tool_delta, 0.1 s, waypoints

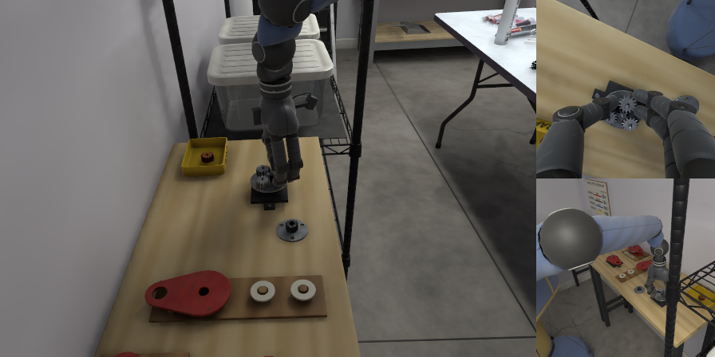R -2 491 694, 0 100 0, 32 0 -95, 24, tips 0 -23 177, 15 21 178, -15 25 178. Base. Camera 543, -3 59 80, 100 5 0

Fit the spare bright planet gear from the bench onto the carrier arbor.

R500500500500500501507t500496500i500503500m500503500 B500500500
